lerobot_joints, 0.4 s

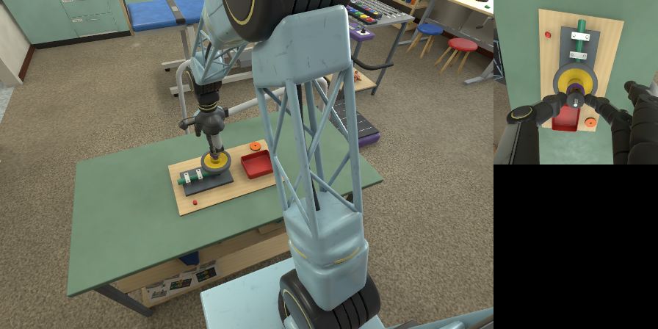R joints -8 23 -1 113 1 43 2, 644 76 984, 1 0 -100, 100 9 1, 29, tips 0 -27 175, 30 95 176, 0 25 178, -30 95 176. Torso joints 482. Base. Head -20 50. Camera 12 177 1629, 60 -22 -77, -34 -94 0
{"j1.pos": -8.4, "j2.pos": 23.2, "j3.pos": -1.1, "j4.pos": 113.0, "j5.pos": 0.6, "j6.pos": 43.3, "j7.pos": 1.8, "grip.pos": 19, "thumb_x.pos": 0.0, "thumb_y.pos": -27.5, "thumb_z.pos": 175.1, "index_x.pos": 30.3, "index_y.pos": 94.8, "index_z.pos": 176.0, "middle_x.pos": 0.0, "middle_y.pos": 24.6, "middle_z.pos": 177.5, "ring_x.pos": -30.3, "ring_y.pos": 95.0, "ring_z.pos": 175.9, "t1.pos": 482.4, "forward.pos": 0.0, "left.pos": 0.0, "turn_left.pos": 0.0, "pan.pos": -20.0, "tilt.pos": 50.1}

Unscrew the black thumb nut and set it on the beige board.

{"j1.pos": 0.0, "j2.pos": 23.4, "j3.pos": 9.0, "j4.pos": 113.0, "j5.pos": -4.9, "j6.pos": 43.5, "j7.pos": -36.9, "grip.pos": 9, "thumb_x.pos": 0.0, "thumb_y.pos": -19.2, "thumb_z.pos": 172.6, "index_x.pos": 30.3, "index_y.pos": 94.7, "index_z.pos": 176.1, "middle_x.pos": 0.0, "middle_y.pos": 10.7, "middle_z.pos": 172.9, "ring_x.pos": -30.3, "ring_y.pos": 94.9, "ring_z.pos": 176.0, "t1.pos": 482.4, "forward.pos": 0.1, "left.pos": 0.0, "turn_left.pos": 0.0, "pan.pos": -19.9, "tilt.pos": 50.1}
